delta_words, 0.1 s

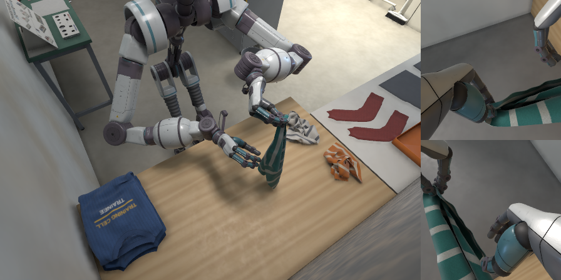R 180 900 529, 92 21 -33, -19 -50 -85, 45, tips 22 25 153, 30 90 154, 6 91 154. L 239 703 553, 77 24 -59, 56 21 81, 0, tips 19 -49 154, 26 -65 155, 6 -61 154. Base. Camera 1971, 0 83 56, 100 0 0

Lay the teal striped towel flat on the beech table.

R right 2 near 1 open 1t500500500i500501500 L right 1t505468487i503520491m501509495 B500500500
